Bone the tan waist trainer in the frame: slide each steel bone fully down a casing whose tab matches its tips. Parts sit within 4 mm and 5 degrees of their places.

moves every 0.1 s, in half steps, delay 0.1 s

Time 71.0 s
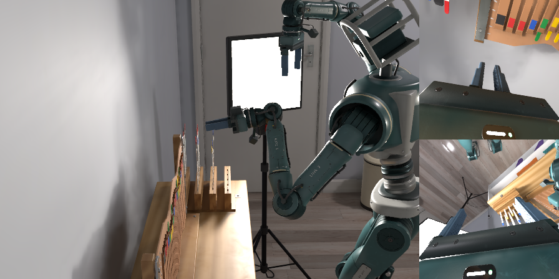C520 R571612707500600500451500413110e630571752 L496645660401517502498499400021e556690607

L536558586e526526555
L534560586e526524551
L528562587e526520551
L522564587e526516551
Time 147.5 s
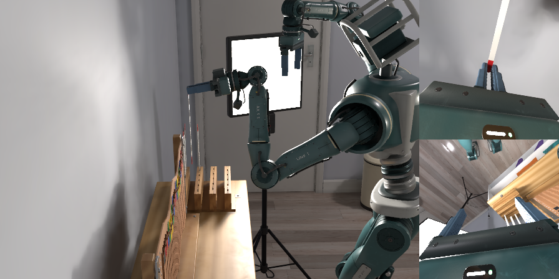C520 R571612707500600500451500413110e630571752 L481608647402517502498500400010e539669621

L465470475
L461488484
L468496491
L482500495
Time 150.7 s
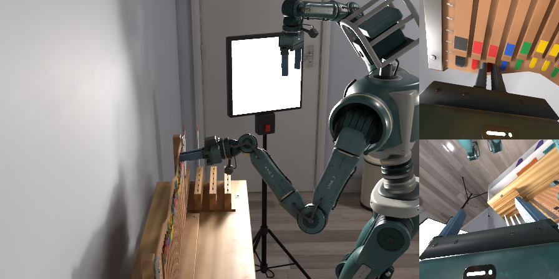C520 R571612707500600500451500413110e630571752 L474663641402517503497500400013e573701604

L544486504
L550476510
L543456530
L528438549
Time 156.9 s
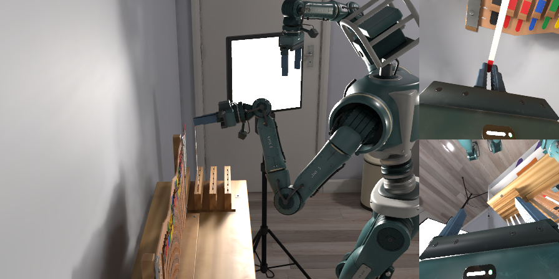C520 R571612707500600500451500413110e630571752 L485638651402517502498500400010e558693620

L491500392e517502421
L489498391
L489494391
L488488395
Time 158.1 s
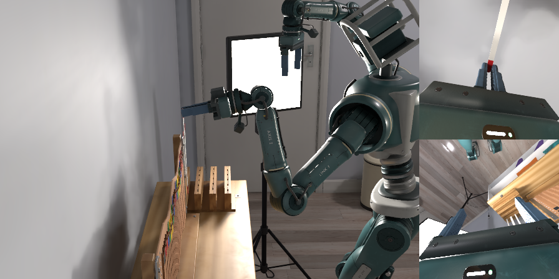C520 R571612707500600500451500413110e630571752 L479609594402518502498500400010e552674584

L477452467
L465474477
L463492486
L470500493
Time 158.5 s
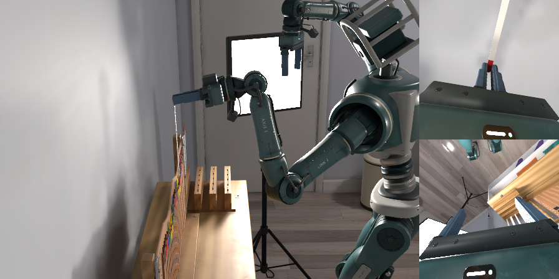C520 R571612707500600500451500413110e630571752 L473600587402518502498500400010e548662580

L482500495
hold
hold
hold
hold
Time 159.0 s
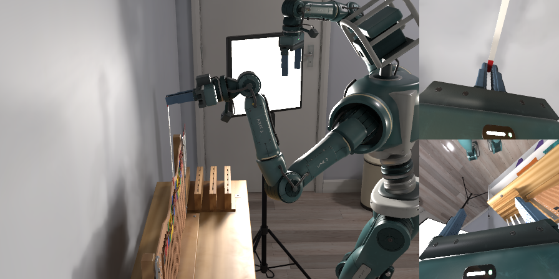C520 R571612707500600500451500413110e630571752 L470600587402518502498500400010e547661580

L500510502500500500509
L500520502
L500524500
L500528500500500500509
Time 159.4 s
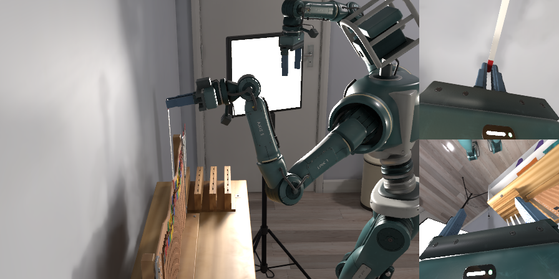C520 R571612707500600500451500413110e630571752 L470603587402518502498500400011e548663580

L500544500
L500562500
L502582500
L504602500
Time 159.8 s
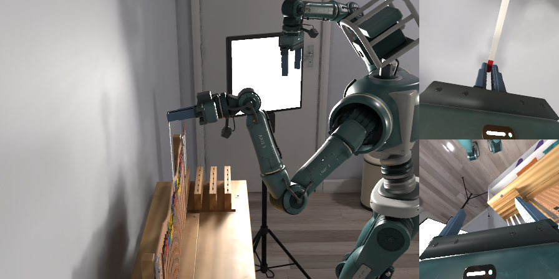C520 R571612707500600500451500413110e630571752 L470614587402518502498500400011e551672583

L504610500
L504610500
L504608500
L504602500
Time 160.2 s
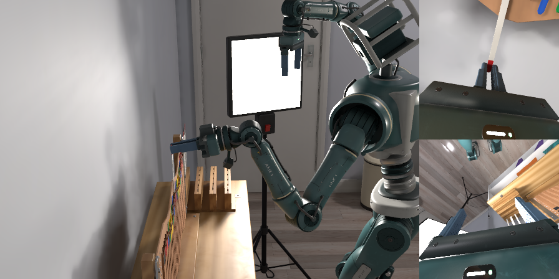C520 R571612707500600500451500413110e630571752 L471638587402518502498500400011e563689589

L502588500
L502574500
L502552500
L500538500
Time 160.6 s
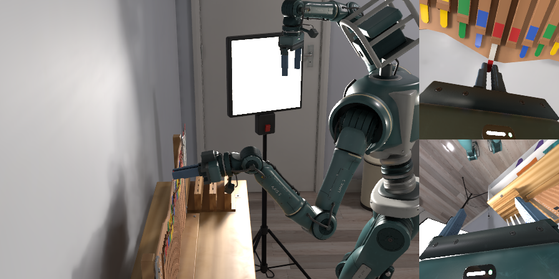C520 R571612707500600500451500413110e630571752 L471655587402518502498500400011e576699594

L500530500
L502526500
L500526500
L500520500
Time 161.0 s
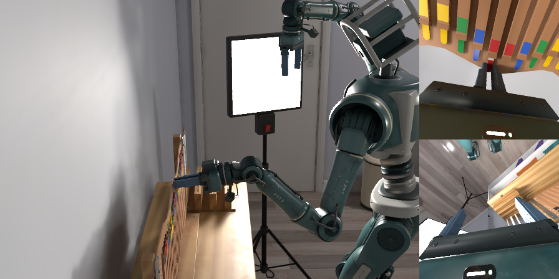C520 R571612707500600500451500413110e630571752 L472661587401517502498500400011e580702596

L500512500
hold
hold
L514500501500502498510
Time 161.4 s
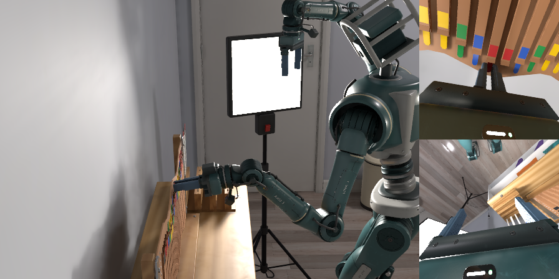C520 R571612707500600500451500413110e630571752 L472663587401517502498500400011e582702596

L530496501
L546482504500500500500
L550470512
L539452532
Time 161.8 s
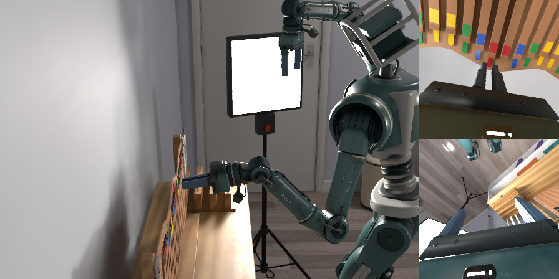C520 R571612707500600500451500413110e630571752 L479661587402518502498500400018e585703595

L522432551e457490514
L509420564
L503416572
L501418576
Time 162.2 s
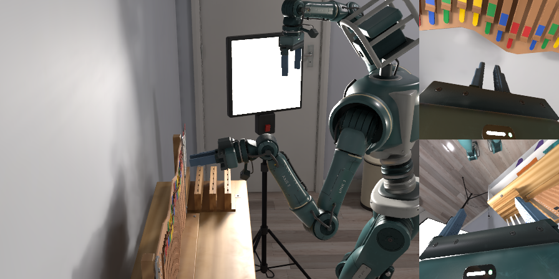C520 R571612707500600500451500413110e630571752 L483646599402518502498500400021e578701598

L503418580
L503424584
L502432588
L502444596
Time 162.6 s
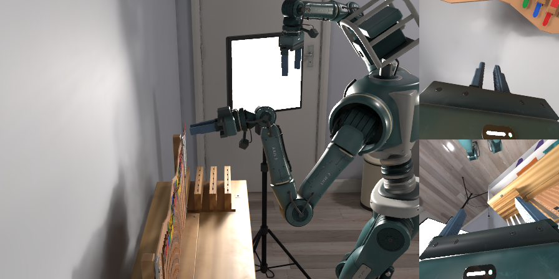C520 R571612707500600500451500413110e630571752 L484629617402518502498500400021e560692601

L500458602
L499478608
L497498610
L495522608
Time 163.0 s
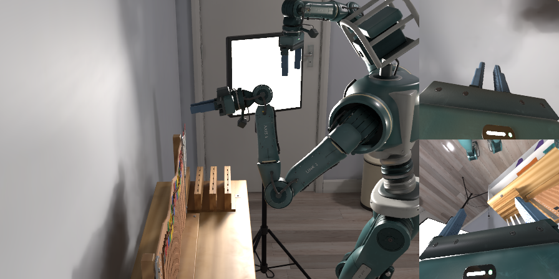C520 R571612707500600500451500413110e630571752 L484622639402518502498500400021e548683612

L494540604
L494558596500500500500
L494568588
L495576582
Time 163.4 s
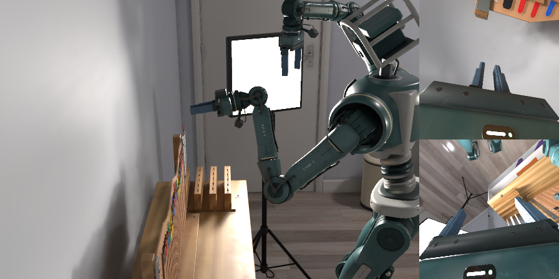C520 R571612707500600500451500413110e630571752 L482632661402518502498500400021e550685624

L495584578
L497586572
L497588570
L495588568
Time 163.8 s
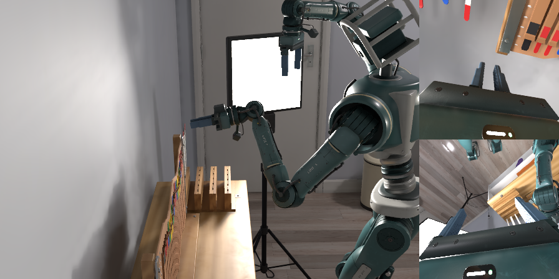C520 R571612707500600500451500413110e630571752 L482650677402517502498500400021e559693629

L493586564e525516515
L490576554500500500500e515508513
L484560543
L471536527
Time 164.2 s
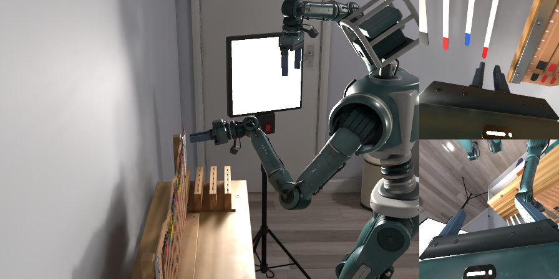C520 R571612707500600500451500413110e630571752 L480667690402517502498500400021e564696633

L459516512
L462504504
L474502501
L486500499
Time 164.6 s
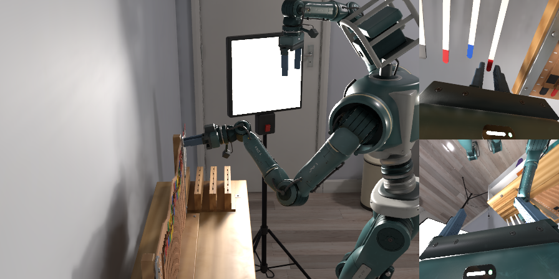C520 R571612707500600500451500413110e630571752 L472671693402517502498500400021e563695635

hold
hold
hold
L500500500500500500479
hold
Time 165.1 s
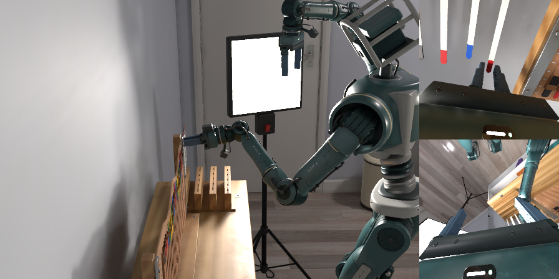C520 R571612707500600500451500413110e630571752 L471671693402517502498500400021e562694636

hold
hold
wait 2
L500492500
L500478500
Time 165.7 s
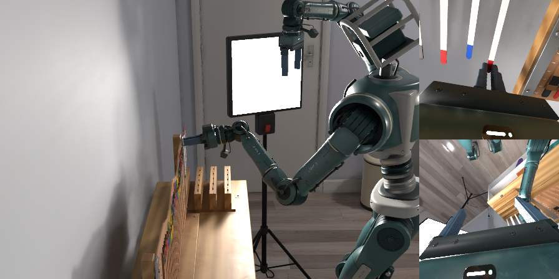C520 R571612707500600500451500413110e630571752 L471671693402517502498500400010e562694636

L502452500
L502424500
L502406500e467464525
L502398500e463456526
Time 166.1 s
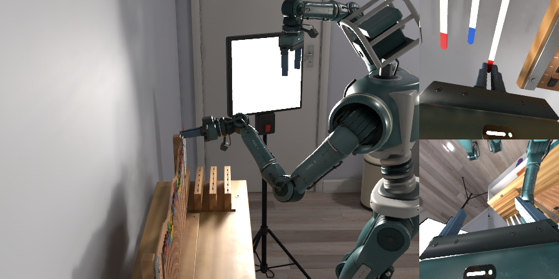C520 R571612707500600500451500413110e630571752 L471661693402517502498500400010e559691638

L510408496
L526428489
L545452476
L562474461
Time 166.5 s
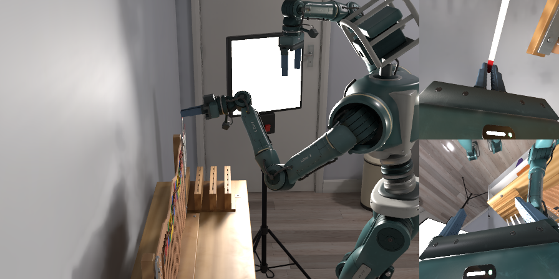C520 R571612707500600500451500413110e630571752 L474641692402518502498500400010e553684643

L560490442
L541498422
L518502405e503524432
L502502394
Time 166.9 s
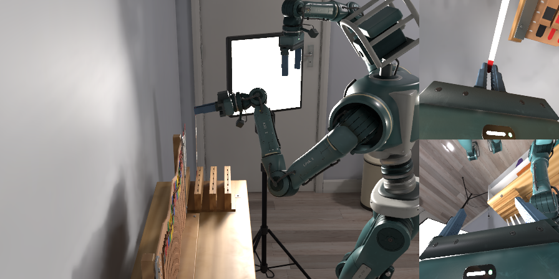C520 R571612707500600500451500413110e630571752 L486638680402517502498500400010e556688637

L495500390
L493500392
L493500390
L493500390
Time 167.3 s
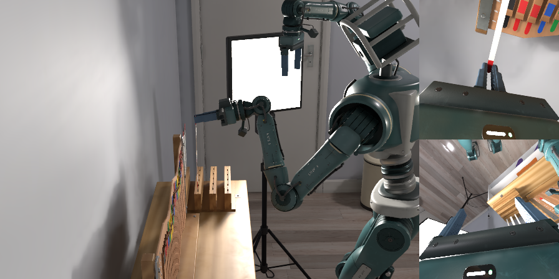C520 R571612707500600500451499413110e630571752 L485638657402518502498500400010e557692621

L493500392e519504419
L493500392
L491498390
L489498391
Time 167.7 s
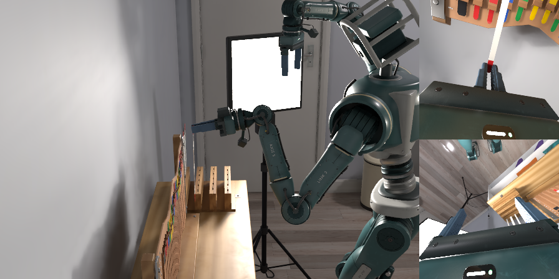C520 R571612707500600500451499413110e630571752 L484638633402518502498500400010e561693604

L487498391
L486492393
L488474399
L492450412
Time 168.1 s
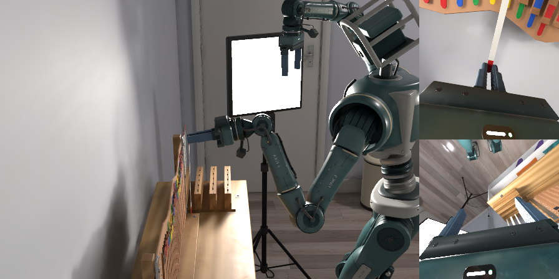C520 R571612707500600500451500413110e630571752 L481637609402518502498500400010e567693591

L493428426500500500500
L495412438
L494406448
L494404452
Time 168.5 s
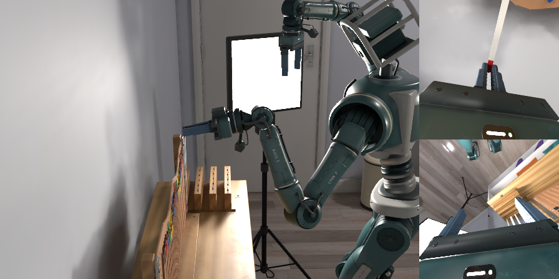C520 R571612707500600500451500413110e630571752 L479622592402518502498500400010e560682582

L492414456
L490426460
L479448469
L465472479
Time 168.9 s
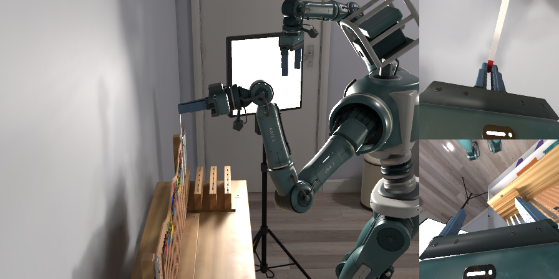C520 R571612707500600500451500413110e630571752 L477604583402518502498500400010e554665574

L463492486
L470500493
L482500497
hold
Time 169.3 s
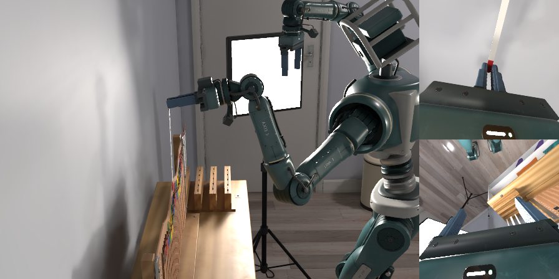C520 R571612707500600500451500413110e630571752 L470600579402518502498500400010e552660572

hold
hold
L500508498500500502509
L500518498
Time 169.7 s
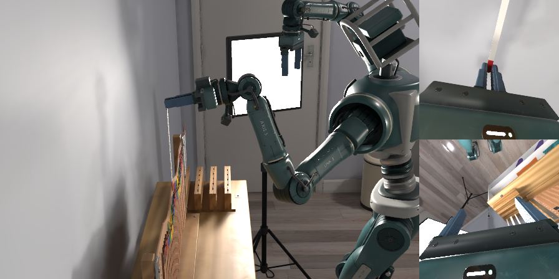C520 R571612707500600500451500413110e630571752 L469600579402518502498500400010e552659572

L498526500
L498530500
L500544500
L502562502
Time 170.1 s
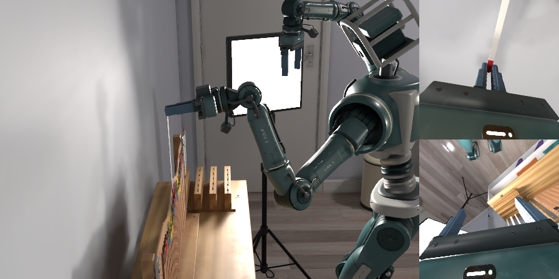C520 R571612707500600500451500413110e630571752 L469606579402517502498500400011e553664574

L502584502500500500509
L502600500
L504608500
L504610500
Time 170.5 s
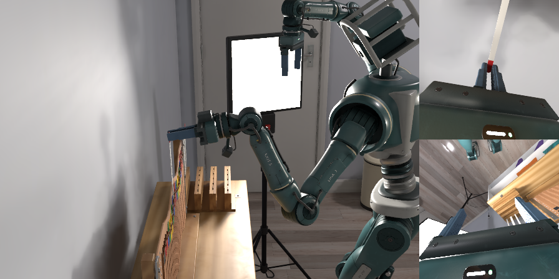C520 R571612707500600500451500413110e630571752 L470626579402517502498500400011e559679580

L504608500
L504602500
L502588500
L502574500
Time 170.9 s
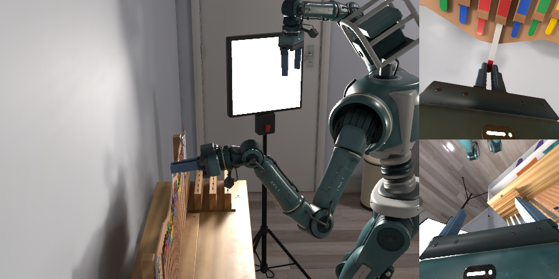C520 R571612707500600500451500413110e630571752 L471648579402517502498500400011e572694587

L502554500
L502538500
L502528500
L502524500
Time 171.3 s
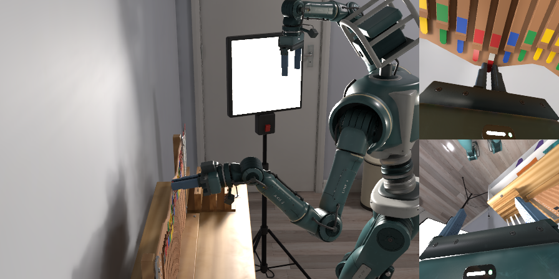C520 R571612707500600500451500413110e630571752 L471659579401517502498500400011e579699591

L502526500
L500522500
L500508500
hold
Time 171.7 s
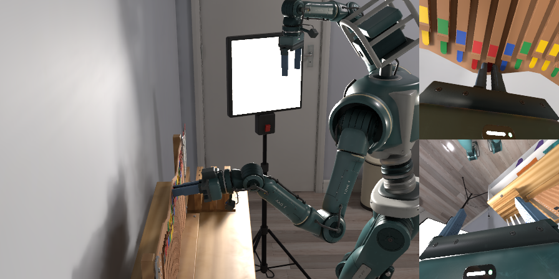C520 R571612707500600500451500413110e630571752 L471663579401517502498500400011e582701592

hold
L514500501500500498510
L528496501
L544484504
L550474510
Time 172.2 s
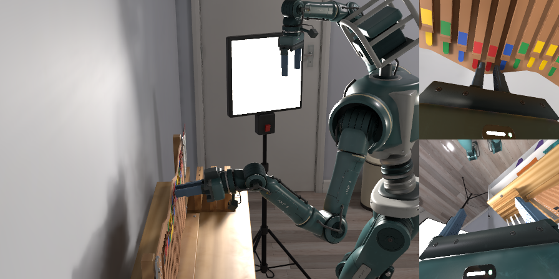C520 R571612707500600500451500413110e630571752 L474663579402518502498500400021e584702592

L539460530
L524444551
L511432569
L505428576
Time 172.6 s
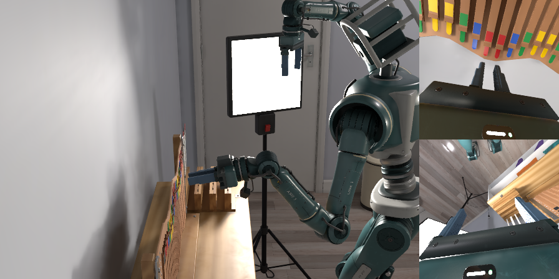C520 R571612707500600500451500413110e630571752 L483654585402518502498500400021e584702593

L501426578
L501428582
L502432586e425464523
L502438586e427460529
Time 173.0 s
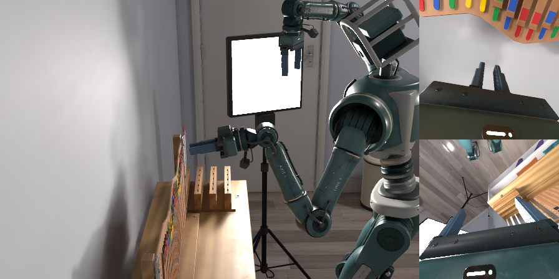C520 R571612707500600500451500413110e630571752 L483639602402518502498500400021e570696595

L502444592e433458533
L502452596e438458539
L502464602e446464550
L500478604e460474558
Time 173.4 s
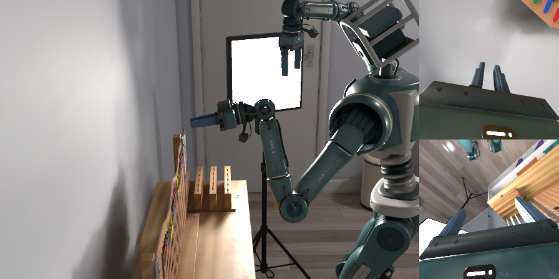C520 R571612707500600500451500413110e630571752 L484627622402518502498500400021e555687602

L498492606
L498506606
L496524604
L494538602
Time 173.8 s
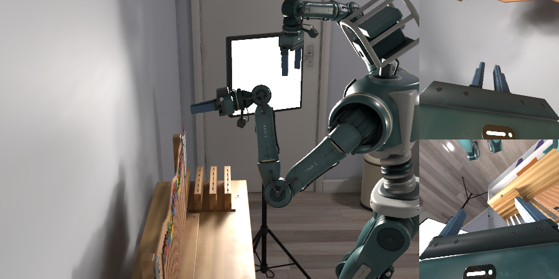C520 R571612707500600500451500413110e630571752 L483625645402518502498500400021e548683615

L494550596
L494558590
L494566586
L497572582
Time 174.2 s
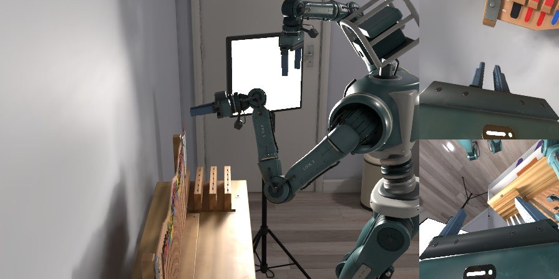C520 R571612707500600500451500413110e630571752 L482635666402518502498500400021e552687626

L497576578e527522521
L495576574e523518519
L495580574e525516523
L495582572500500500500
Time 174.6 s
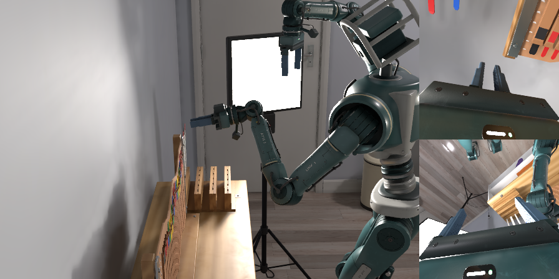C520 R571612707500600500451500413110e630571752 L481651683402517502498500400021e558692632

L495580568
L493576564
L490566554
L484554543
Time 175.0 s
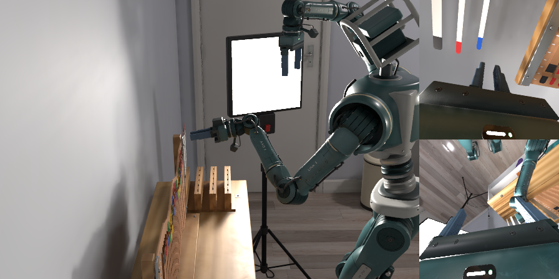C520 R571612707500600500451500413110e630571752 L480668698402517502498500400021e563694638

L471530525
L460514510
L462502502
L474500501
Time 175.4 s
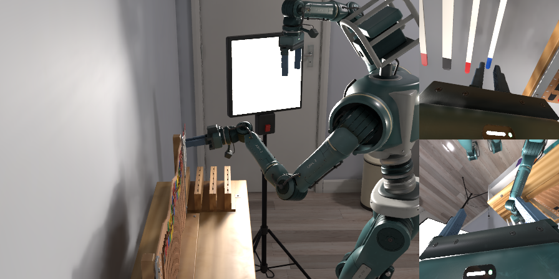C520 R571612707500600500451500413110e630571752 L474676704402517502498500400021e562692642

L488498499
hold
L500500500
hold
